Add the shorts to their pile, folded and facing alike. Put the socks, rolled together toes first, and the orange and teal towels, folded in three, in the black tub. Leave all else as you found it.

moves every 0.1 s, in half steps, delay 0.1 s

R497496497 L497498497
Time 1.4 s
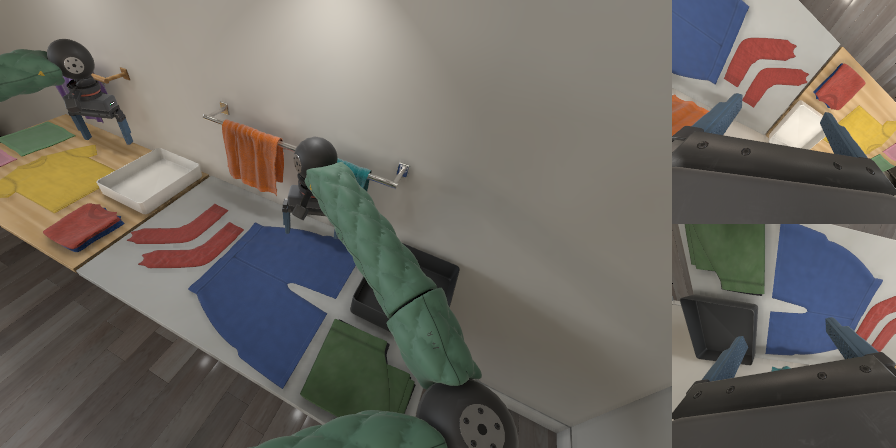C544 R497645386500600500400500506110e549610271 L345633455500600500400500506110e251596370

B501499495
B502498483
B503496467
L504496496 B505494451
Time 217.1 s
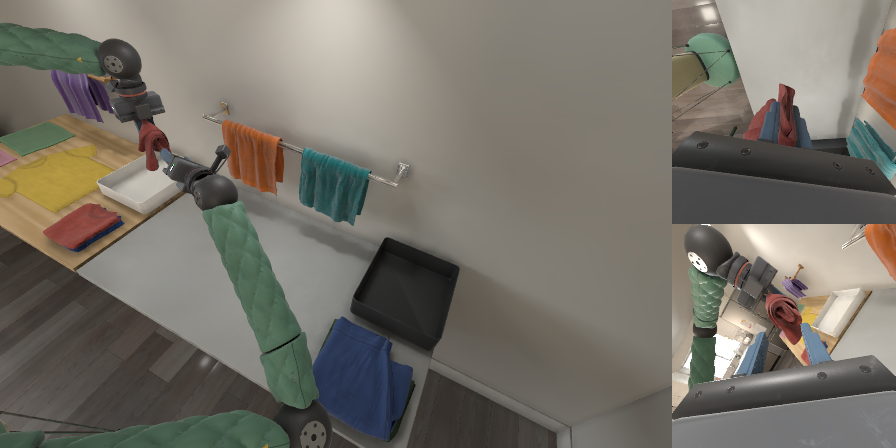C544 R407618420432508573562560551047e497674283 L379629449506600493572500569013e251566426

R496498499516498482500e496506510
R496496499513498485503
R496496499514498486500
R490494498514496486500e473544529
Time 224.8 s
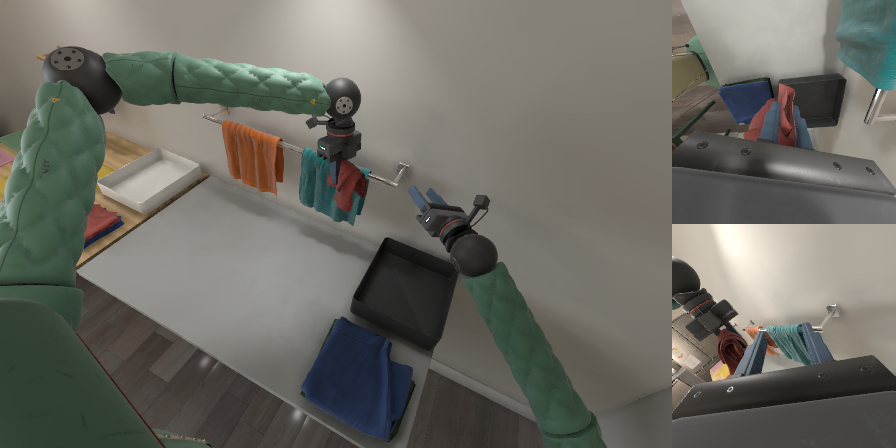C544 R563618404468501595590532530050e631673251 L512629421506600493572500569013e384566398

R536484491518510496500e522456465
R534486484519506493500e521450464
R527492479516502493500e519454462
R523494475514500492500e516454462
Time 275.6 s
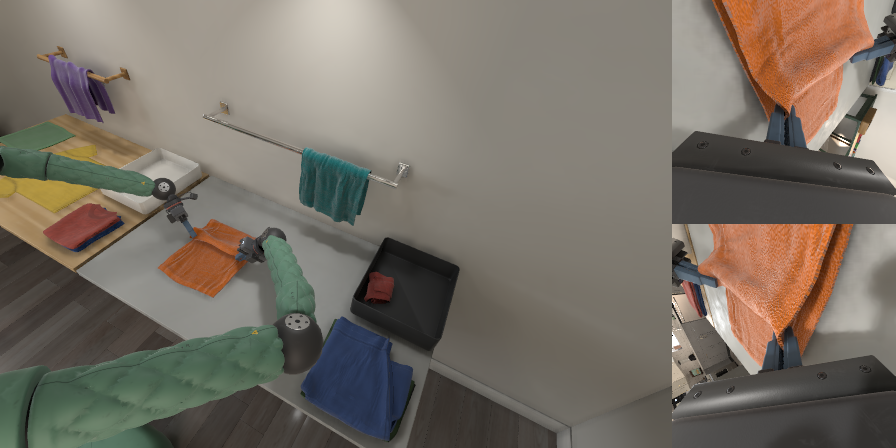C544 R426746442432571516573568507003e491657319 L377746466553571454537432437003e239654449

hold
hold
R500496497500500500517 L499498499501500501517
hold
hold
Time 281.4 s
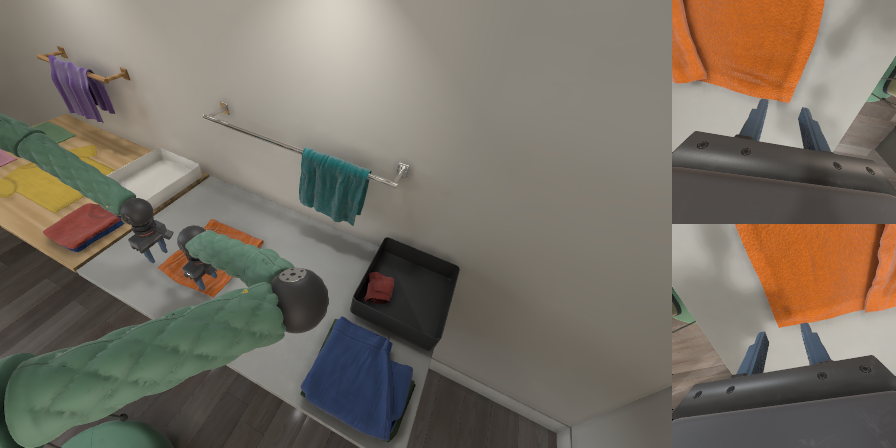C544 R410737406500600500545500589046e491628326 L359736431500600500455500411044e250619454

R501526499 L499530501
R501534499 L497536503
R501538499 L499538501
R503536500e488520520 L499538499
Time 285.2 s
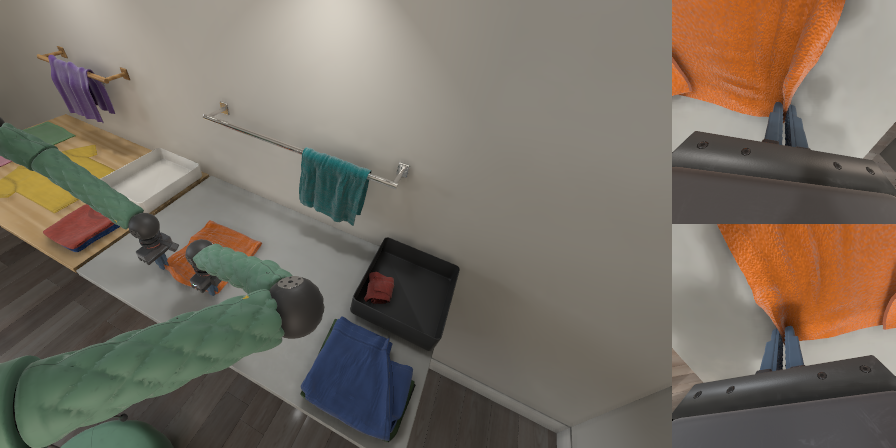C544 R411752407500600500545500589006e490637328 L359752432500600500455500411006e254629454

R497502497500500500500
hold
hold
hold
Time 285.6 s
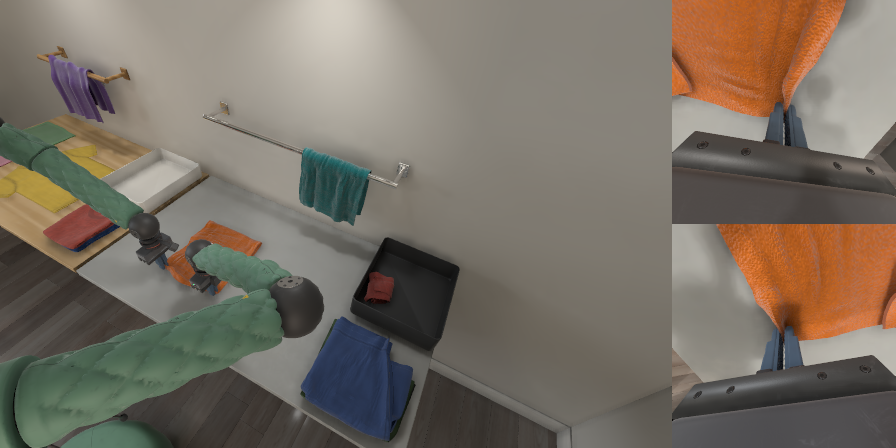C544 R411752407500600500545500589005e490637328 L359752432500600500455500411005e254629454

R499496499 L500496500
R501488501 L500488503
R503478506 L503478506
R503470509 L503468509
R504462513 L505462511499502501500
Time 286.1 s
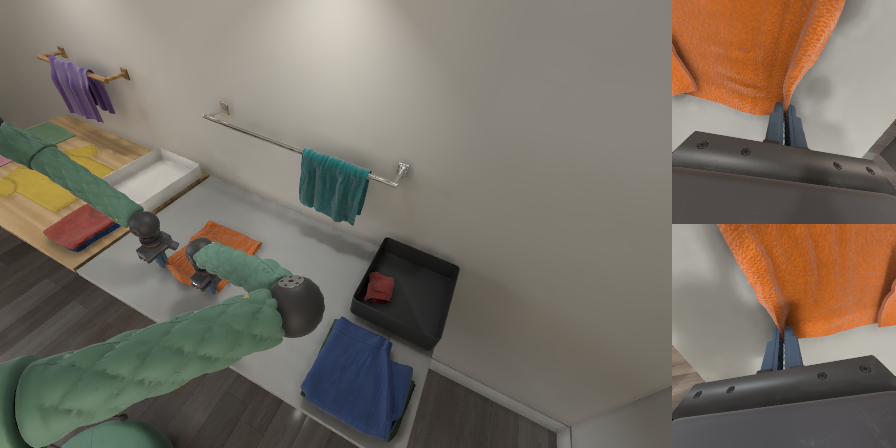C544 R412750408500600500545500589004e490636328 L359750433500600500455500411004e253628454

R507460516 L507458516
R511460520496500501500 L511460520497500503500
R512464524494500503500 L512462524
R514466529494500503500 L512468527494500503500
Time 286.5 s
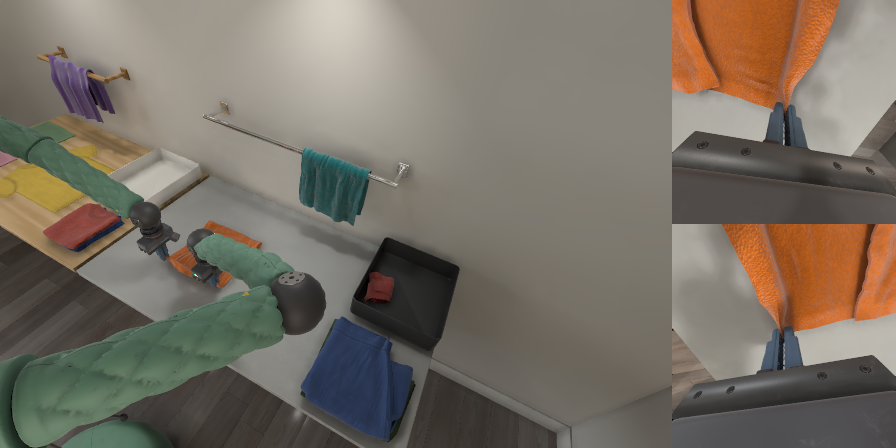C544 R413744411500600500545500589004e490632328 L360744436500600499454499411004e253624454

R515468530496500501500e488486522 L514468531494500503500e520492500
R514472531494500503500e488490522 L515472530494500503500
R515472533494500503500 L516470531493500504500
R515472533493500504500 L515472533491500505500
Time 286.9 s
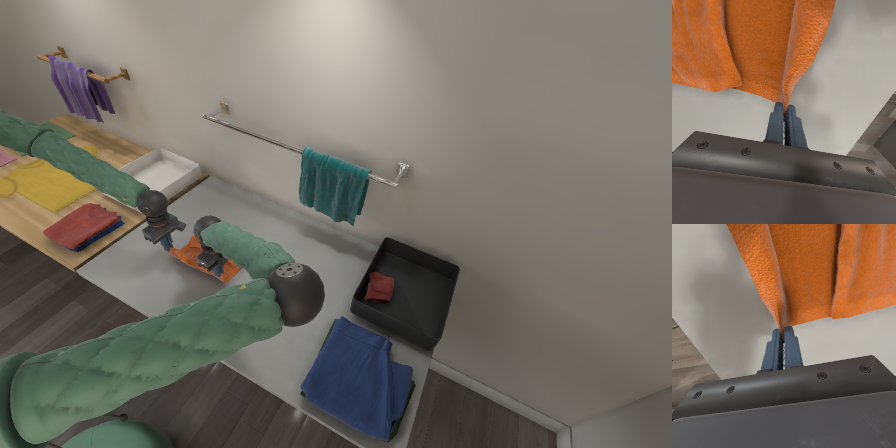C544 R417737418498600495545505589004e489629330 L364737443498600496454495411004e254621454

R515474533493500504500 L515476533491500505500
R516474534490500504500 L516476531490500504500
R516476534490500504500 L518476533490500504500
R516480534491500505500 L515480533491500505500
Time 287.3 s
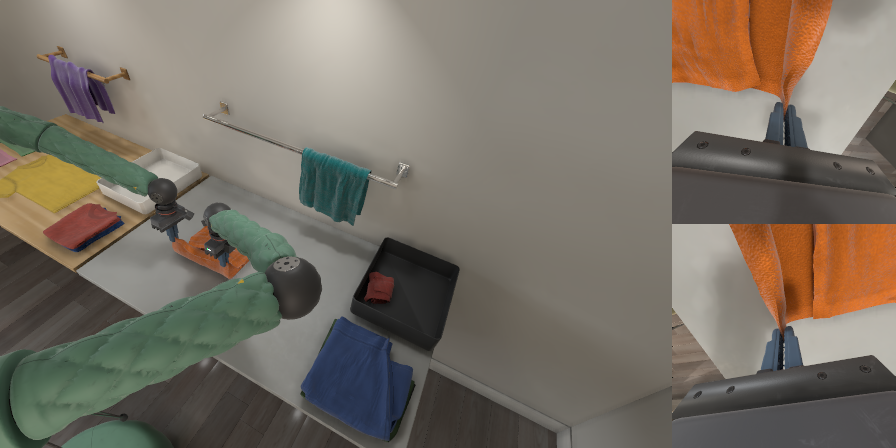C544 R420732425495599489545512589004e487628333 L367732450494599489455488412004e257620454

R516482534491500505500 L516482534491500505500
R516488534490500504500 L516486534491500505500
R518492536490500504500 L516492537490500504500
R518498536490500504500 L518498536490500504500
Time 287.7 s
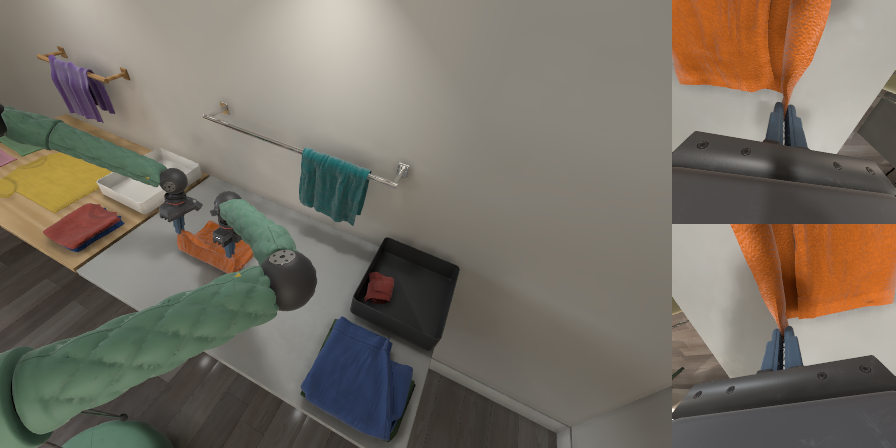C544 R424729433491598483544520587004e485628337 L371729458490598483455480413004e261621454

R516502537490500504500 L516502534490500504500
R516508534489500505500e465524547 L516508534491500505500
R516510534489500505500 L516512534491500505500
R519512534490500504500 L516512534490500507500e559534495
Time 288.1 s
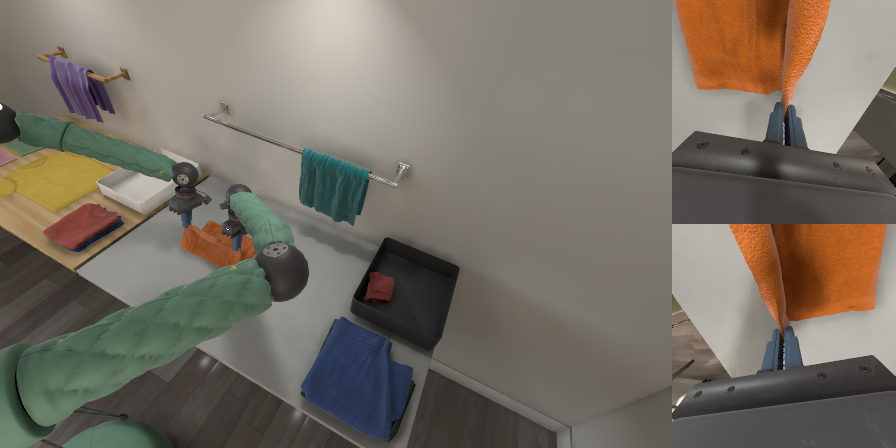C544 R428730441488596475543528586004e480631344 L375730465487596476456473414004e267625454

R516514534491500505500 L516514534489500505500e561538494
R516514534491500505500 L516514534489500505500e565540493
R515516533490500504500 L515516533490500504500e561544491
R515520530490500504500 L515518530491500505500
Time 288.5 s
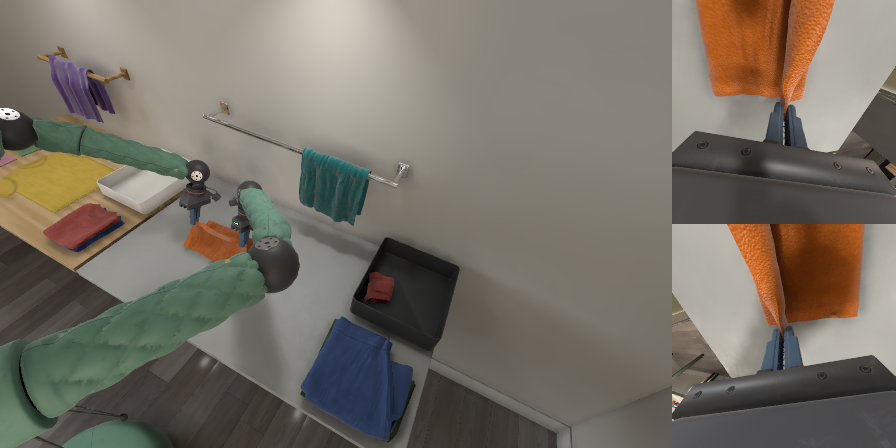C544 R432733448484594469542535583004e475635351 L379733473484593468457464417004e276630454

R515518530490500504500 L514520529491500505500
R514522529490500504500 L514522529491500505500
R514524529490500504500 L514526529491500505500
R512526527491500505500 L511526526491500505500
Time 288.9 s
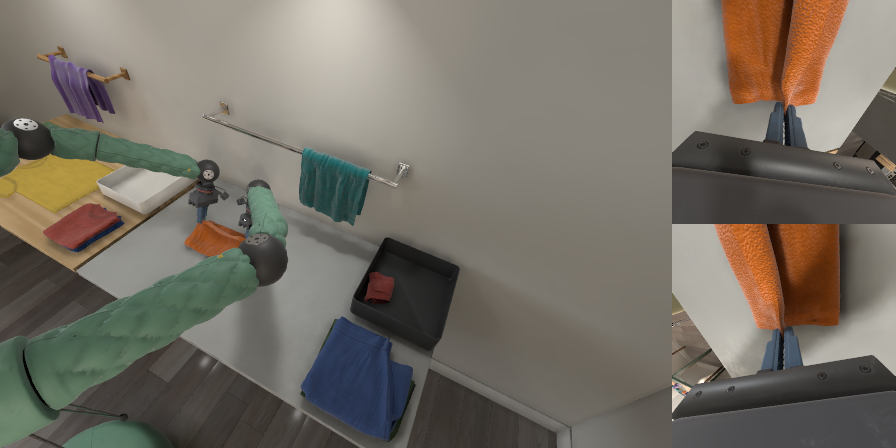C544 R435738455481590462541543580004e467641358 L382738480480590462459457420004e285636452

R511530523493500504500 L509528521493500504500
R510530519494500503500 L508530517494500503500
R504526513496500501500 L505526514496500501500
R504520507497500500500 L503520509497500503500
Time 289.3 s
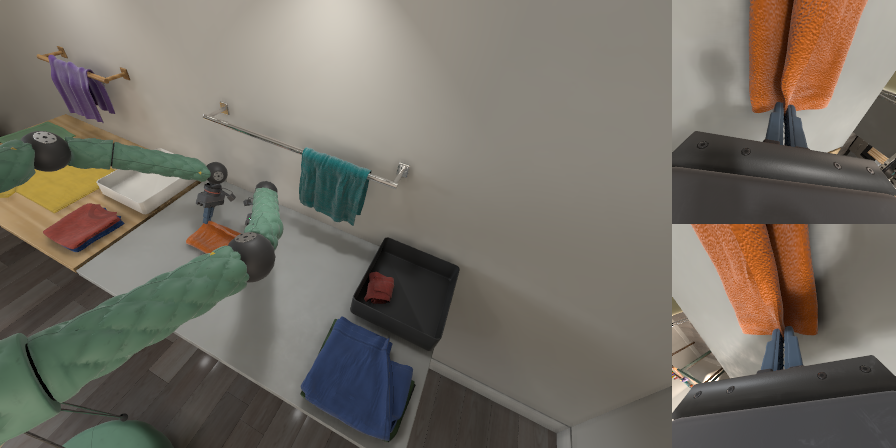C544 R437744460478587457540549578004e459648365 L384744485478587457460451422004e295644449

R503512503 L501512504499500501500
R503506500 L500506500
L499500499
R497498497499500501500
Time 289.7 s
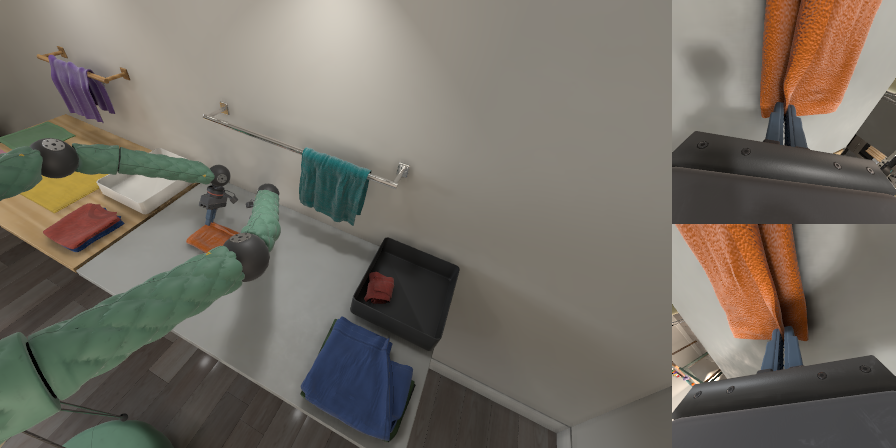C544 R439748462478587456539550577004e456651367 L385748487477587455461450423004e298648448

R497496497
L499498499499500501500
R499496499
hold
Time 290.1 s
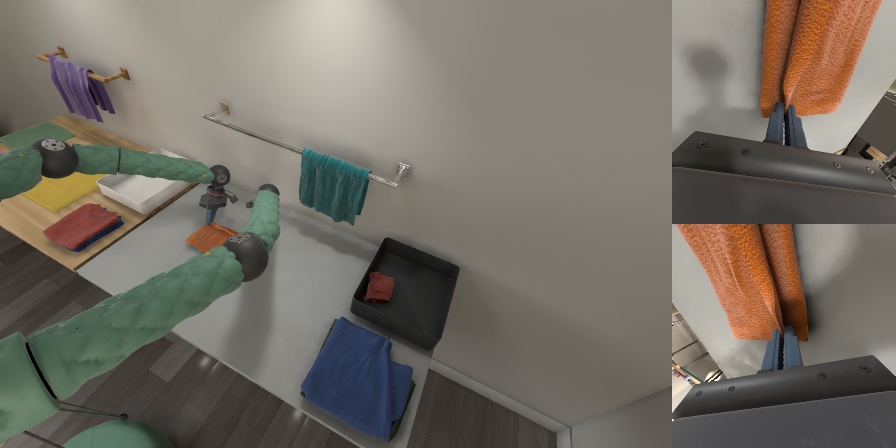C544 R438748462477586455539550577004e455651367 L385748487477587456461450423004e299648448

hold
hold
R500492500503500497513 L500492500501500499513
R503490506506500497523 L500488503506500497523
R507488510509498495500 L503488509510500493500
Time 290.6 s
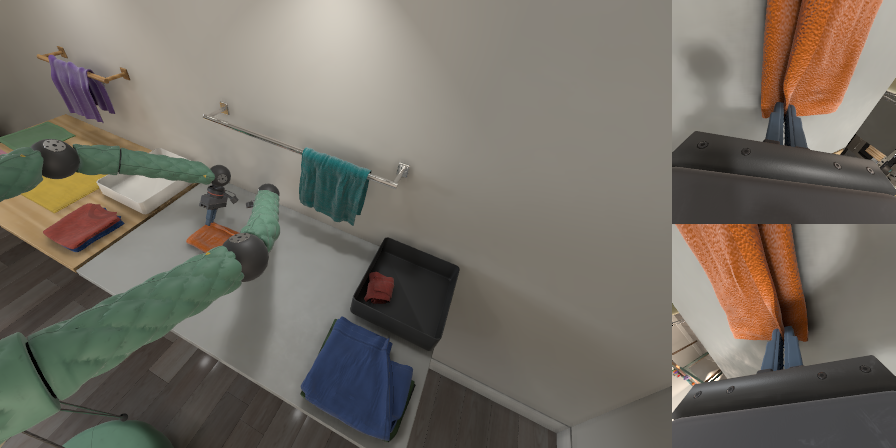C544 R438748462477587456539550577004e455651367 L385748487477587455461450423004e299648448

R507492513513498493524 L504492513513500493509
R510494519516500490500 L510496519516500493500
R512496521519502490500 L511496523519500490500
R514496523519500490500 L512496524519500490500
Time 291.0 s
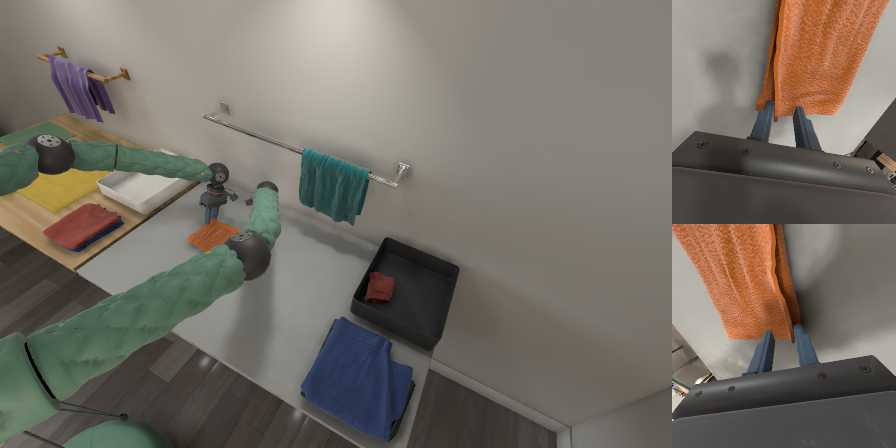C544 R440747465482591463541541581028e457648366 L387747490481591463459459419028e296645449

R514496523519500490500 L509496524519500490503
R508494523519500490500 L511494523520500489500
R508494520520500489503 L509492521520500489500
R510488519521500491500 L511488520519500490500
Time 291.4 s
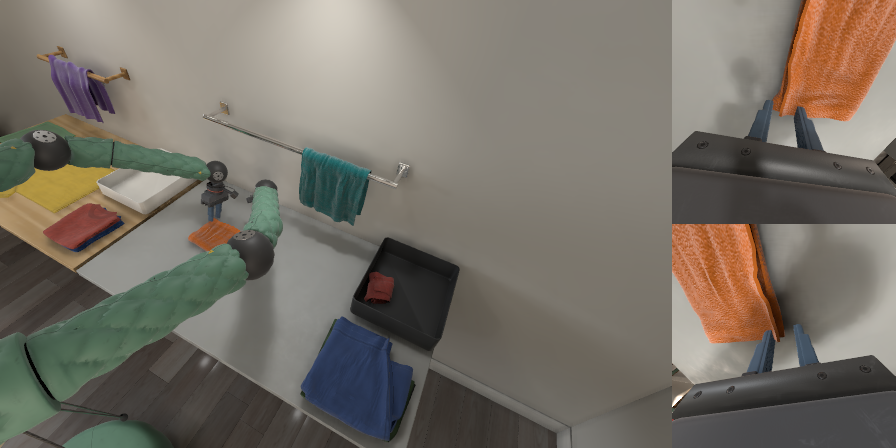C544 R443747471488596475544527586028e460646365 L389747495488596476456473414031e293642450

R510484516520500492504 L510484519519500490505
R507482510517500492500 L505482511517498492500e507494499
R500482503513500493507e496496504 L501482501514500492506
R497480494510500493500e499494501 L499480496511500495500
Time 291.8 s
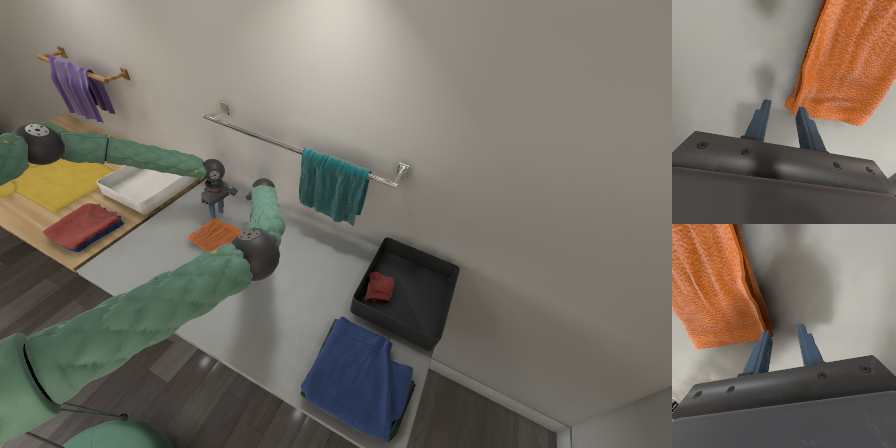C544 R445744474494599489545513589035e463642362 L391744499494599488455487412036e290637451

R495476491509500495506e499492501 L495476491509500495506
R489476486507500496500 L490476484507500496500
R488474481506500497505 L489474483507500496505
R488472479506500497500 L489474477506500497500
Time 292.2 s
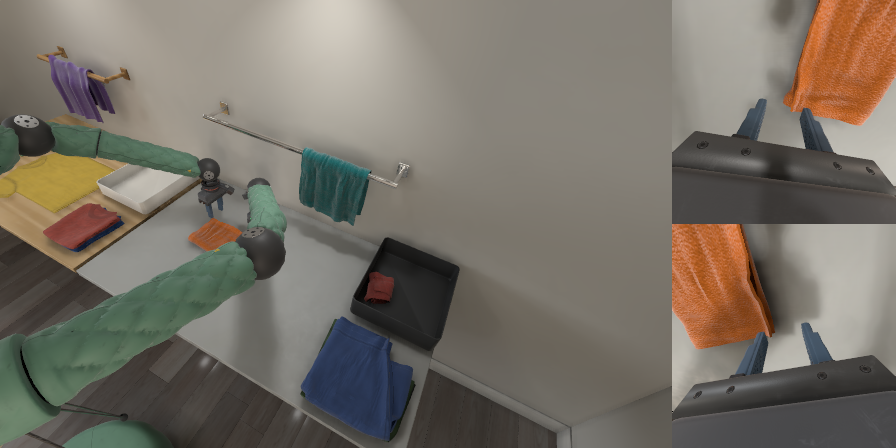C544 R444741473498600495545505589048e467636359 L391741498498600496455495411048e285631452

R488474479506500497500 L488476476506500497500
R486480480504500499500 L491478479
R490484484504500499500 L492484483501500499500
R495490491
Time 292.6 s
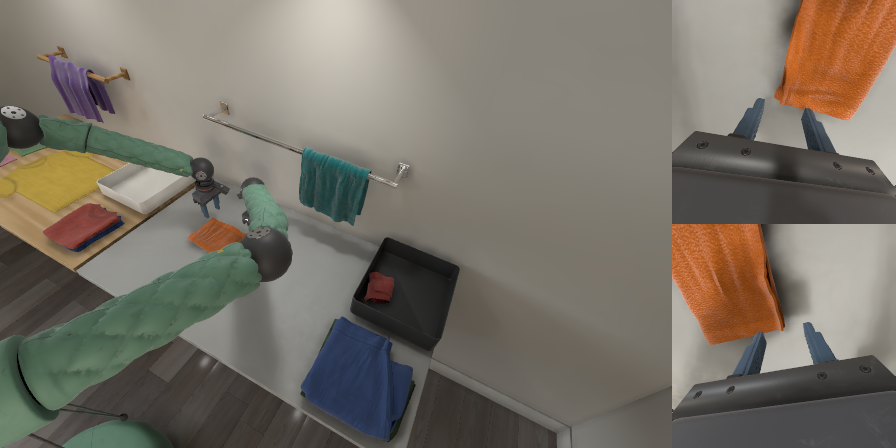C544 R441736469500600499545501589053e472632355 L389736493500600500455500411053e280626453

R496496496500500500503 L497496494500500500503
R499498499 L499496499
hold
hold
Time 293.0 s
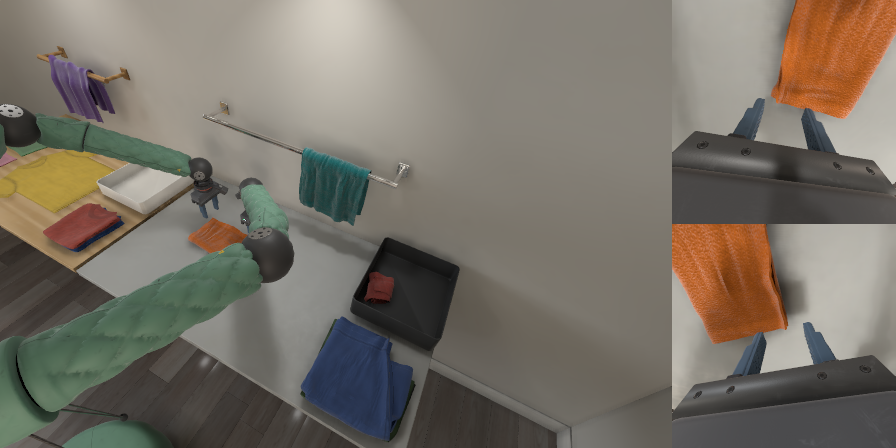C544 R441736468500600500545500589055e472631354 L388736492500600500455500411056e279626453

hold
hold
hold
R496502496499500501497 L500502497499500501497
R495510491494500503500 L503510497494500503500
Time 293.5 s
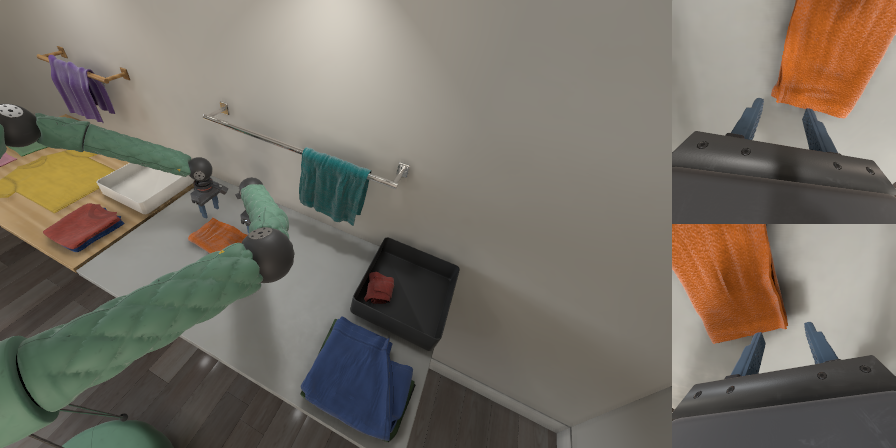C544 R441735468500600500545500589056e472631354 L388735492500600499455500411056e279626453

R495518489490500504500 L503518497491500505500
R493524487487500507500 L501526496489500505497
R490530487486500508497 L501532496486500508500
R492534489484500507500 L501534496486500508500
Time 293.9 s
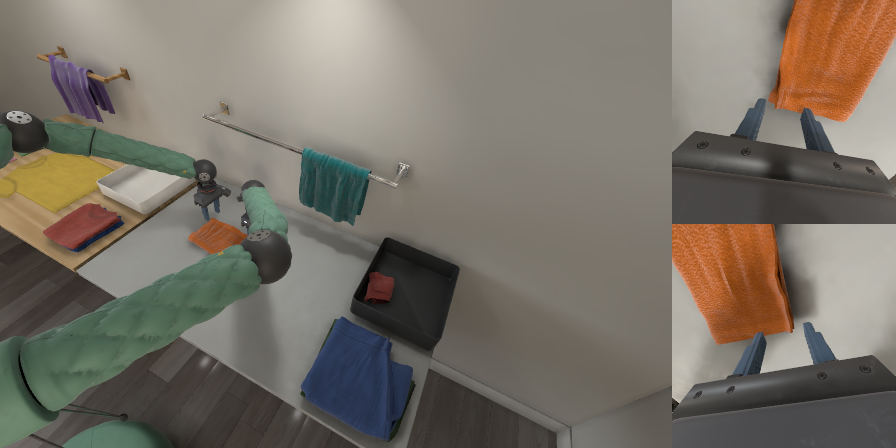C544 R440740466496600492545509589050e471635355 L389740492496600492455492411050e282630453

R495532491490500504500 L499532496491500505500
R496530493 L497528497
R497522494 L497522494500500500500
R499512496500500500500 L499512496
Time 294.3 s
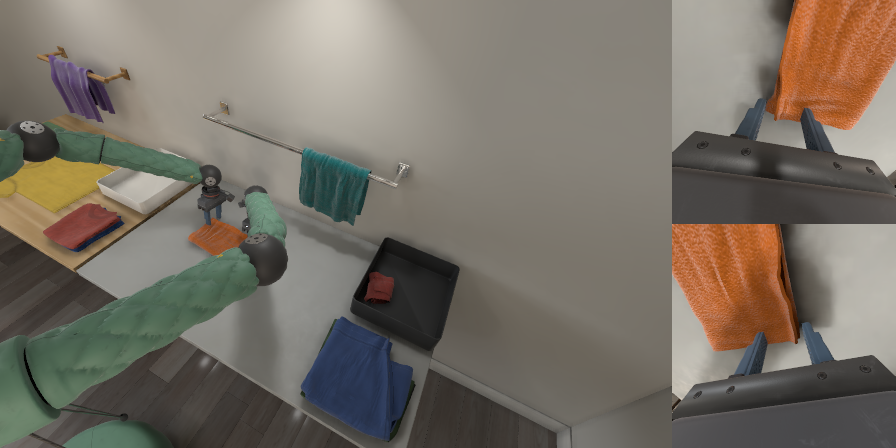C544 R439747465493599486545515588050e468640358 L389747492493599487455485412050e287637452

R500504497 L497504497
R499500499
hold
hold
hold
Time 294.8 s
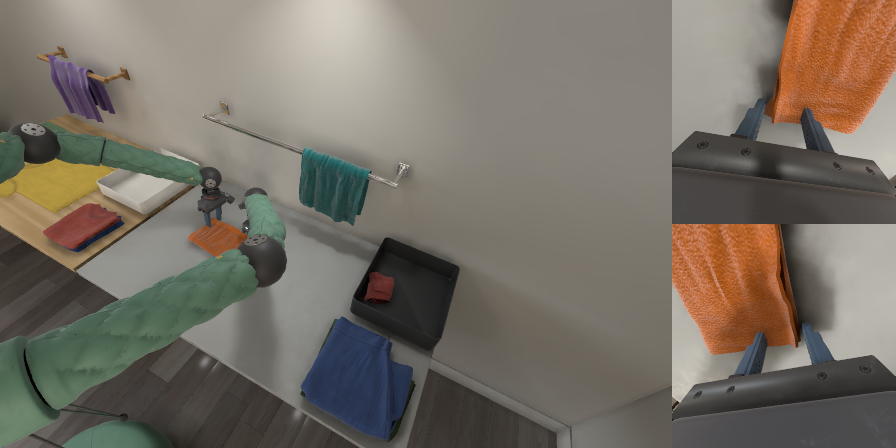C544 R439749465493599486545515588050e468642358 L389749491493599487455485412050e287638452

R500500497 L499500499
R500502497 L499502499
R497504497 L497504497
R497502497 L497504497
R497502497 L497504497
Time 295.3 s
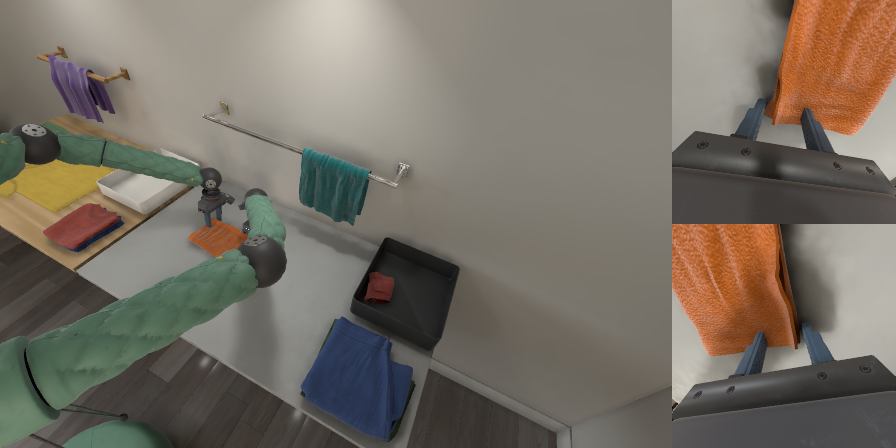C544 R439750465493599486545515588050e467642358 L389750491493599487455485412050e288639451

R499504496 L499504496
R499504496 L499504496
R500504497500500500493 L497504497500500500490
L499502499500500500490
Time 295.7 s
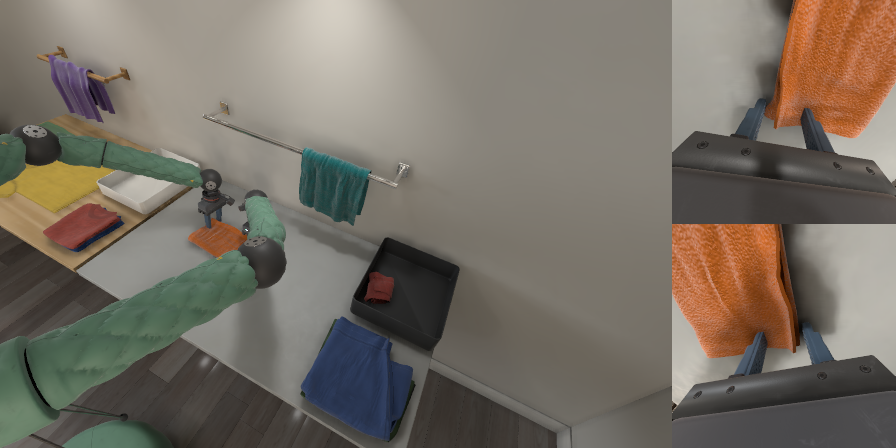C544 R439751464493599486545516588050e467643358 L389751491493599487455485412050e288639451

R499500499 L499502499500500500490
L499500499500500500503
R499502499 L499502499
hold
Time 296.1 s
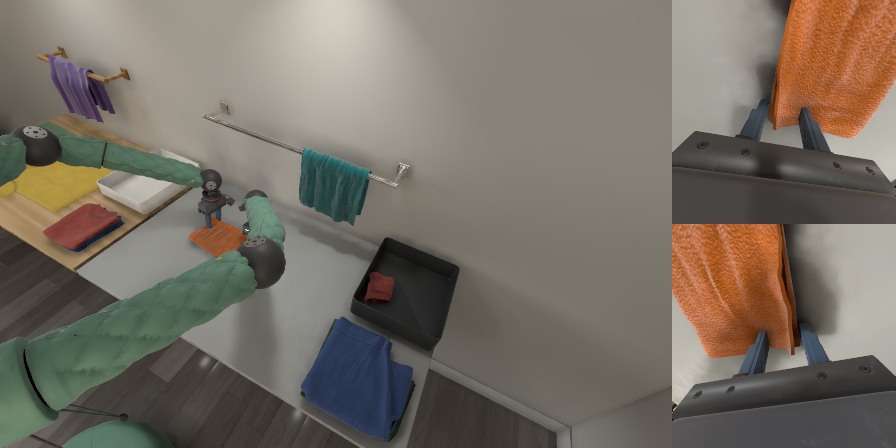C544 R439751464493599486545516588043e467644358 L389752491493599486455484412043e288640451

L497502497
hold
R499502499
L499502499
R499502499501500499490 L499502499501500499490
R499502499501500499490 L499502499501500499490
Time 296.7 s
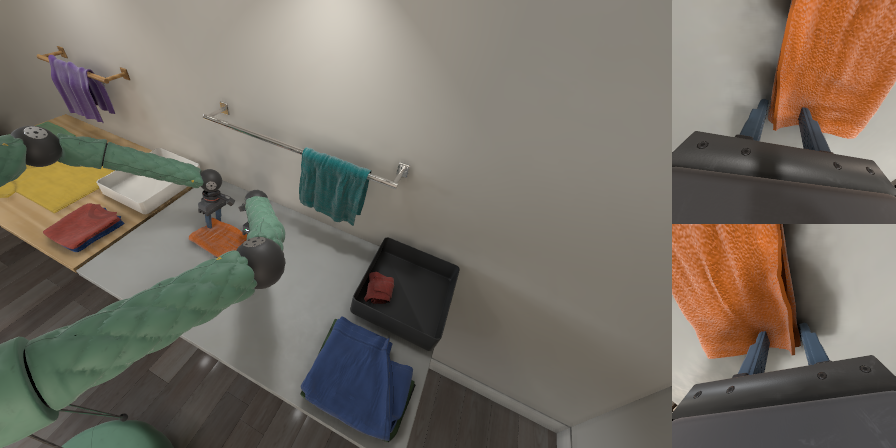C544 R439752464493599486545516588043e467644358 L389752491493599486455484412043e288640451

R499502499501500499490 L499502499500500500490
hold
hold
hold
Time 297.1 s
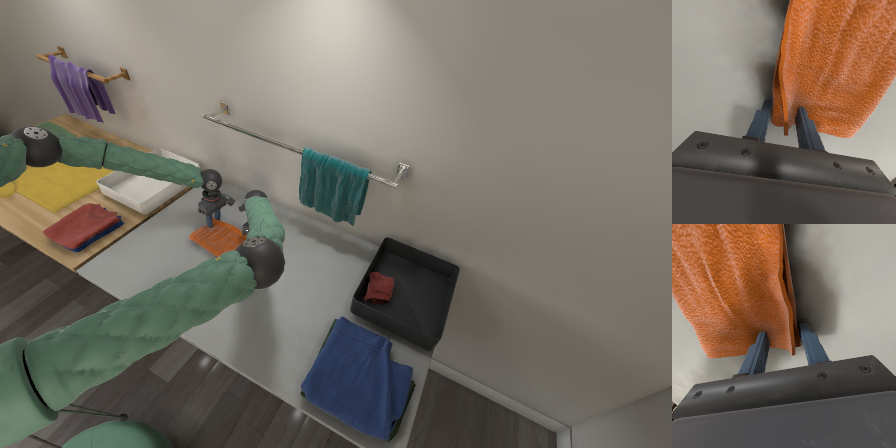C544 R439752464493599486545516588043e467644358 L389752491492599485455484412034e289640451

hold
hold
R499502499501500499494 L499502499503500500494
hold
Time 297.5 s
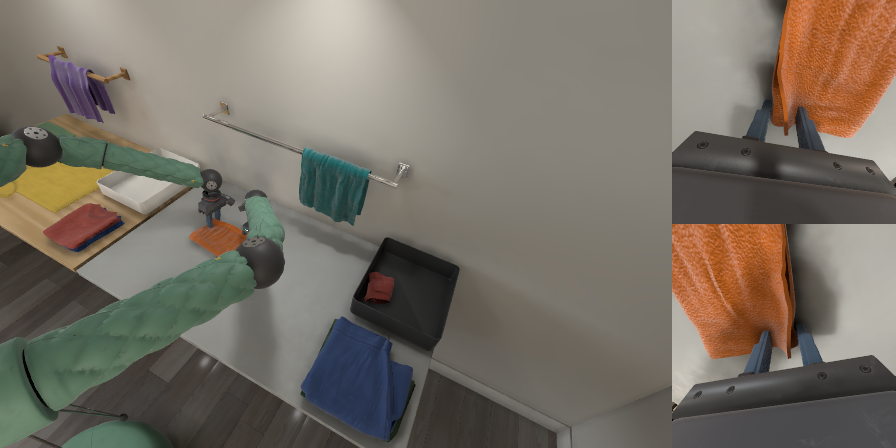C544 R438752464493599486545516588029e467644359 L389752491492599485455484412034e289641451

hold
hold
R500502497501500501490 L497502500501500499492
R500502497501500501490
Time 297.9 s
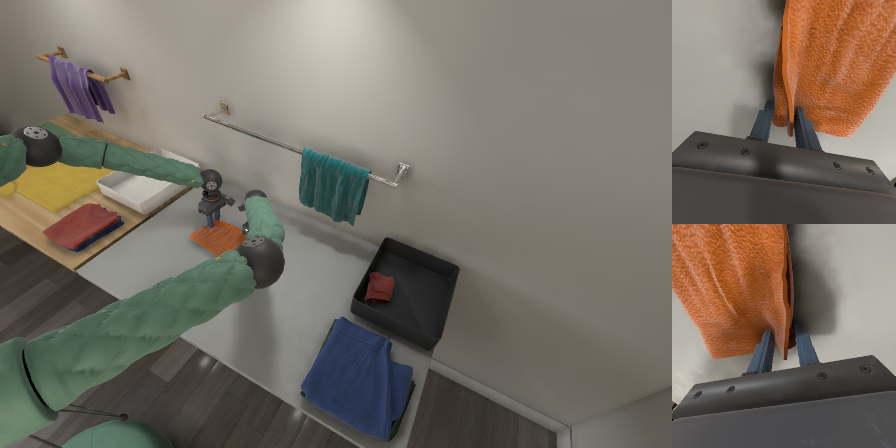C544 R438751464493599486545516588021e467644359 L389751491492599486455484412022e289640451

R500504497501500499494 L499502501501500499490
L497502500501500499490
R499502499501500499492 L497504500501500499492
R499502499500500500492 L497502500501498499492
